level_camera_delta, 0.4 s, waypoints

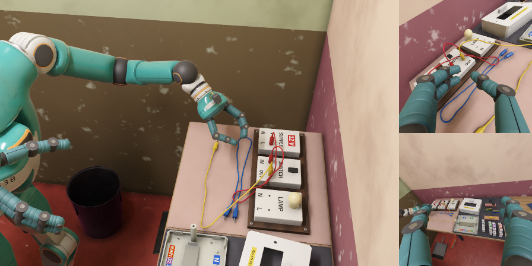R -226 546 474, 93 34 15, 9 17 -98, 126, tips 0 -75 146, 12 74 147, -12 74 147. L 105 881 933, 63 54 -56, -77 31 -56, 18, tips 0 18 146, 12 -17 147, -12 -17 147. Base. Camera 998, 0 68 73, 100 0 0

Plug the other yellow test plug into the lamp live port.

R500500500 L481510537539529520499t500500500i500500500m500500500 B500500500
